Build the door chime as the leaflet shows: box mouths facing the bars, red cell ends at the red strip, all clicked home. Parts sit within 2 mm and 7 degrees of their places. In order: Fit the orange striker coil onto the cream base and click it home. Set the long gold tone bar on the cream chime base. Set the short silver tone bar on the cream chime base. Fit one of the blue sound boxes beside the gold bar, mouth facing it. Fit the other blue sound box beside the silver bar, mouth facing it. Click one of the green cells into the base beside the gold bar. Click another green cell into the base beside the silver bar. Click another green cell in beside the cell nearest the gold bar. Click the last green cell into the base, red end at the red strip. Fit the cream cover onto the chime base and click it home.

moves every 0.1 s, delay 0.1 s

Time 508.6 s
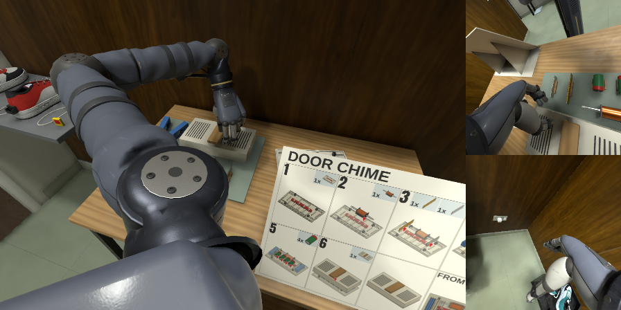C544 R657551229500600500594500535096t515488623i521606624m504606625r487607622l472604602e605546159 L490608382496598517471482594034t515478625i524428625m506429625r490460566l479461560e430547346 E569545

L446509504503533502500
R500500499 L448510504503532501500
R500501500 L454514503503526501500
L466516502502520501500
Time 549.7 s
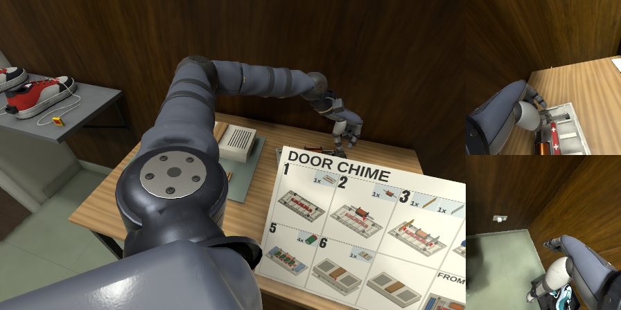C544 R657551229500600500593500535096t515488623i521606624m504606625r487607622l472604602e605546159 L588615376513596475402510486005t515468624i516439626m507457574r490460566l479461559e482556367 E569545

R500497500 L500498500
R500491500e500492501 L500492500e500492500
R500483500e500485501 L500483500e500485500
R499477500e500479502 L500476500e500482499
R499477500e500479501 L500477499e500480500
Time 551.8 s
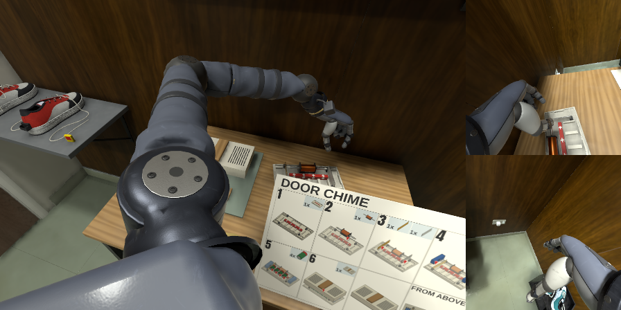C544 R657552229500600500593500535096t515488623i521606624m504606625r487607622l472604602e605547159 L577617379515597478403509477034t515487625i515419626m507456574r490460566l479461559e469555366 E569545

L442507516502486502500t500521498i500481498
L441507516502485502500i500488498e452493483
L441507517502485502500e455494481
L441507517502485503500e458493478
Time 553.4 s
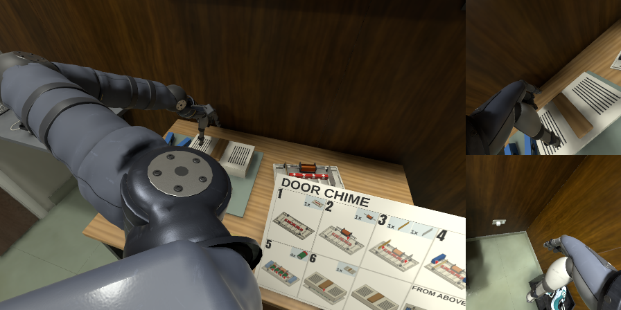C544 R657551229500600500593500535096t515488623i521606624m504606625r487607622l472604602e605547159 L475629410508600499457503410071t515512623i515396624m507456574r490460566l479461559e419542332 E569545

L441507518500485504500
L442507518500485504500
L442508517500485504500
L451510514500488503500
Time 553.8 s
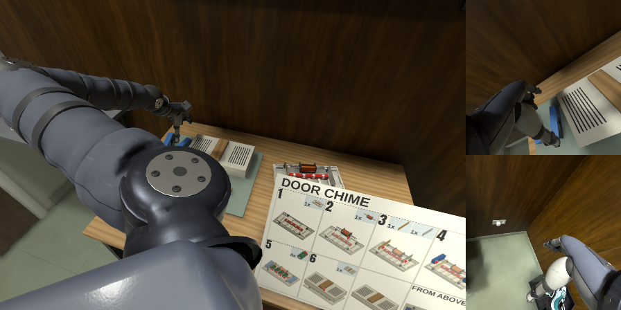C544 R657551229500600500593500535096t515488623i521606624m504606625r487607622l472604602e605547159 L453632417504600500475501403071t515512623i515396624m507456574r490460566l479461559e418543331 E569545

L464513511500491502500
L481513507500495502500
L494511503500498501500
R501500499 L500506500
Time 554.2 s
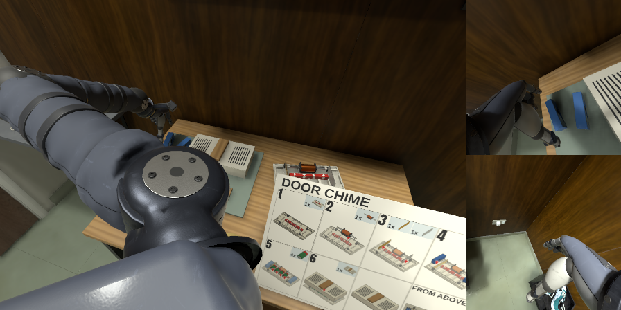C544 R657551229500600500593500535096t515488623i521606624m504606625r487607622l472604602e605547159 L437637422501600500489500401071t515512623i515396624m507456574r490460566l479461559e418547332 E569545

R500500500 L500502500
hold
hold
hold
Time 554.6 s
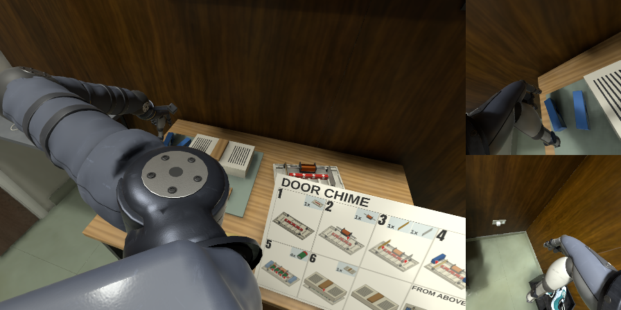C544 R657551229500600500594500535096t515488623i521606624m504606625r487607622l472604602e605547159 L436638422500600500489500401071t515512623i515396624m507456574r490460566l479461559e419547333 E569545

hold
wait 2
L501500499
hold
hold
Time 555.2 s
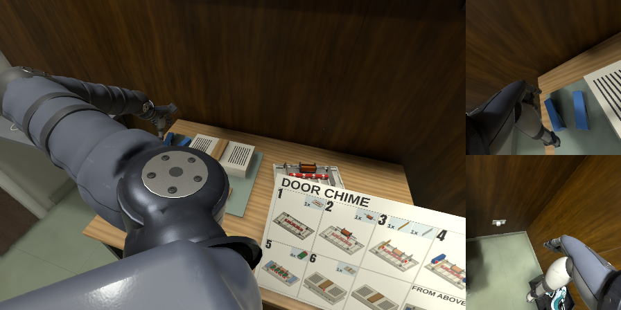C544 R657551229500600500593500535096t515488623i521606624m504606625r487607622l472604602e605547159 L437639422500600500489500401071t515512623i515396624m507456574r490460566l479461559e419547333 E569545

hold
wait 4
L500505501t500490501i500505501
L499511501
L500514500t500491501i500505501
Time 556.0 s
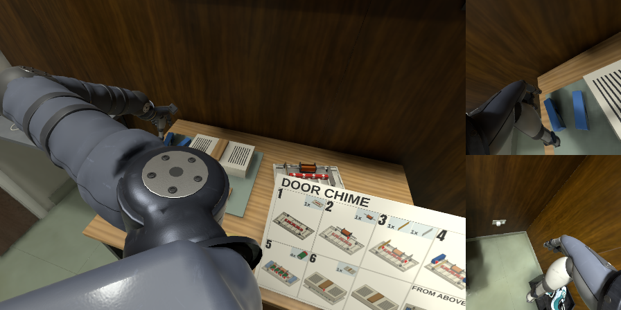C544 R657551229500600500593500535096t515488623i521606624m504606625r487607622l472604602e605547159 L437639422500600500489500401067t515509623i515398625m507456574r490460566l479461559e419548333 E569545

L500514500t500493500i500500499
L500512500t500493500
L500510500t500494500
L500508500t500495501
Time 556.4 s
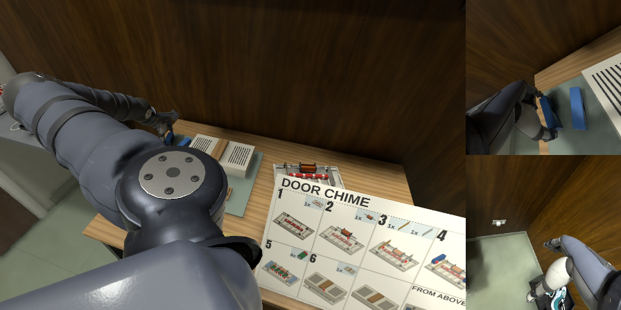C544 R657551229500600500593500535096t515488623i521606624m504606625r487607622l472604602e605547159 L437646422500600500489500401053t515499624i515405627m507456574r490460566l479461559e420551335 E569545

R500500500 L500507500t500487501i500507501m500500498r500500498l500500498
Lt501479500i500516502m500500497r500500497
Lt501476499i500519502m500500497r500500497l501500497
Lm500500497r500500497
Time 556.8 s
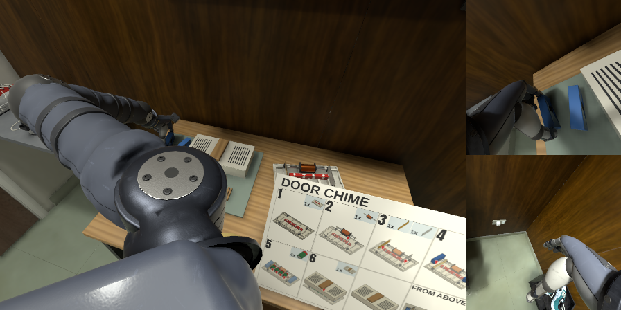C544 R657551229500600500593500535096t515488623i521606624m504606625r487607622l472604602e605547159 L437647423501600500489500401052t515498624i515406627m507456571r490460564l479461558e420552336 E569545

Li501517502m500500497r500500497l501499497
Lt501475499m500500497r500500497
Lm500500497r500500497l500500498
Lm500500497r500499497l500500498
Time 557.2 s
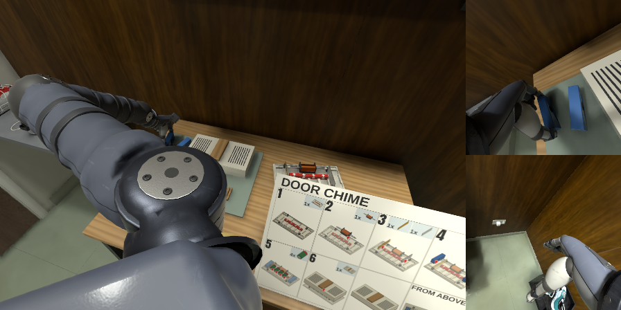C544 R657551229500600500593500535096t515488623i521606624m504606625r487607622l472604602e605547159 L437647423501600500489500401052t515498624i515407627m507456568r490460560l479460554e420552336 E569545

hold
Lm500500497r500499498l500499498
hold
L500501499
